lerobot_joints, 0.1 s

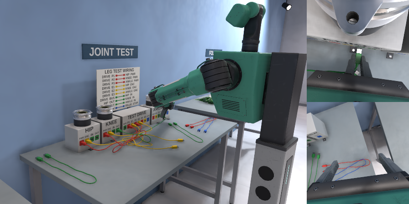R joints 113 83 -107 110 -96 75 -152, 555 -499 293, 38 0 -93, 0 -100 0, 110. L joints 66 -7 -81 60 43 -82 75, 681 -137 58, 35 5 -93, 13 -99 -1, 14. Torso joints 693. Camera -418 1121 537, 67 -71 -22, -72 -70 4
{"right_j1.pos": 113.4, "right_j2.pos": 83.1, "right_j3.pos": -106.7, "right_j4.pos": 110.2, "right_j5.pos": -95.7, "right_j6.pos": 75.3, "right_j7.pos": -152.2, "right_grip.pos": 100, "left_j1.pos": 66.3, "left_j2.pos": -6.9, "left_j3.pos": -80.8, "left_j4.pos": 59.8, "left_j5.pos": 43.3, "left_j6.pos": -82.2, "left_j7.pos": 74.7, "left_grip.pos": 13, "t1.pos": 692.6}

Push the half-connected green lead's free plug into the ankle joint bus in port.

{"right_j1.pos": 113.4, "right_j2.pos": 83.1, "right_j3.pos": -106.7, "right_j4.pos": 110.2, "right_j5.pos": -95.7, "right_j6.pos": 75.3, "right_j7.pos": -152.2, "right_grip.pos": 100, "left_j1.pos": 66.5, "left_j2.pos": -7.3, "left_j3.pos": -80.6, "left_j4.pos": 58.2, "left_j5.pos": 43.4, "left_j6.pos": -81.5, "left_j7.pos": 73.7, "left_grip.pos": 0, "t1.pos": 692.6}
